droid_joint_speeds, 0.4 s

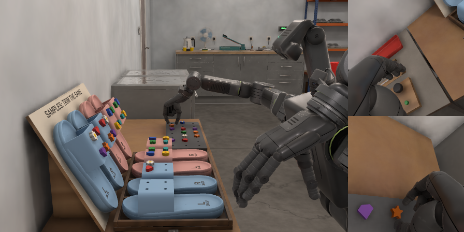R joints 129 89 -102 81 77 -65 20, 509 -647 25, -1 1 -100, 89 -45 -1, 16, tips 15 25 124, 15 68 125, 6 44 74, -10 40 66, -22 39 60. L joints 136 96 -68 123 99 -101 27, 358 418 186, 0 0 -100, -100 0 0, 96, tips 15 12 123, 21 -106 124, 4 -106 125, -13 -107 122, -28 -104 102. Torso joints 106. Base. Camera 530 908 432, -2 -97 -24, -100 2 0

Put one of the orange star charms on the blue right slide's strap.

[-0.05, 0.01, -0.02, 0.00, 0.02, 0.08, -0.02, 0.83, 0.000, 0.000, 0.000, 0.000, 0.000, 0.000, 0.000, 0.000, 0.000, 0.000, 0.000, 0.000, 0.000, 0.000, 0.000, 0.00, 0.00, 0.00, 0.00, 0.00, 0.00, 0.00, 0.00, 0.000, 0.000, 0.000, 0.000, 0.000, 0.000, 0.000, 0.000, 0.000, 0.000, 0.000, 0.000, 0.000, 0.000, 0.000, 0.000, 0.000, 0.000, 0.000]
